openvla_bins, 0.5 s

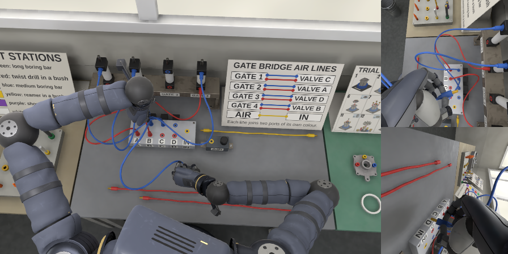R -22 142 1123, -3 -48 88, -98 19 7, 2, tips 18 34 107, 19 56 109, 7 45 62, -11 43 56, -22 41 51. L -136 -70 1004, 41 -11 91, 73 -55 -40, 1, tips 18 -35 106, 19 -57 107, 6 -45 63, -10 -43 56, -22 -42 51. Base. Camera 1191, 0 -40 -92

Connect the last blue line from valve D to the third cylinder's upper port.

94 69 163 156 115 164 0 128 129 127 129 127 127 128 128 128 128 128 128 128 128 128 151 76 161 143 159 157 0 127 126 126 129 130 127 128 128 128 128 128 128 128 128 128 128 128 128
